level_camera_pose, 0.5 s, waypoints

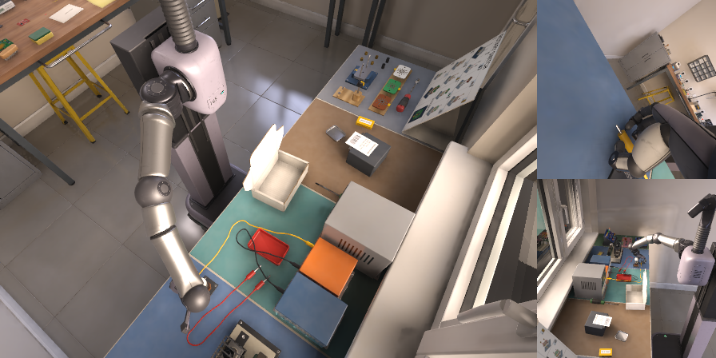R -303 1003 191, 5 99 11, -88 -1 48, 12, tips 14 22 91, 14 57 92, 5 37 62, -8 34 55. Base. Camera 1003, -4 86 51, 100 4 0
R424751298505599511412499548012t500500500i500500500m500500500r500500500 B500500500

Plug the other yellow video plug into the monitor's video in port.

R424751298505599511412500548005t500505499i500495500m500500499
